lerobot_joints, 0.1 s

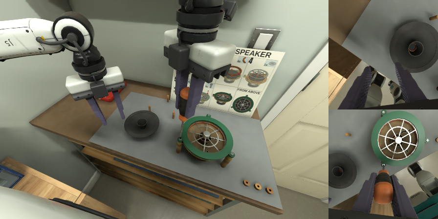R joints 142 1 -120 87 -34 75 106, 388 30 248, 0 0 -100, -67 -74 0, 29. L joints 115 62 -104 120 -76 92 -82, 380 266 149, 0 0 -100, 66 -75 0, 51. Torso joints 385. Base. Head 15 45. Camera 148 21 476, 68 18 -71, 26 -97 0
{"right_j1.pos": 142.4, "right_j2.pos": 0.7, "right_j3.pos": -119.9, "right_j4.pos": 87.5, "right_j5.pos": -33.9, "right_j6.pos": 75.0, "right_j7.pos": 105.9, "right_grip.pos": 23, "left_j1.pos": 115.1, "left_j2.pos": 62.1, "left_j3.pos": -103.7, "left_j4.pos": 120.0, "left_j5.pos": -75.7, "left_j6.pos": 91.6, "left_j7.pos": -82.0, "left_grip.pos": 39, "t1.pos": 384.7, "forward.pos": 0.0, "left.pos": 0.0, "turn_left.pos": 0.0, "pan.pos": 15.1, "tilt.pos": 45.0}

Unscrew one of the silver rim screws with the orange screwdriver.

{"right_j1.pos": 137.7, "right_j2.pos": 2.7, "right_j3.pos": -114.6, "right_j4.pos": 87.2, "right_j5.pos": -39.9, "right_j6.pos": 78.1, "right_j7.pos": 80.9, "right_grip.pos": 15, "left_j1.pos": 115.1, "left_j2.pos": 62.1, "left_j3.pos": -103.7, "left_j4.pos": 119.9, "left_j5.pos": -75.7, "left_j6.pos": 91.6, "left_j7.pos": -82.1, "left_grip.pos": 39, "t1.pos": 384.7, "forward.pos": 0.0, "left.pos": 0.0, "turn_left.pos": 0.0, "pan.pos": 15.1, "tilt.pos": 45.0}
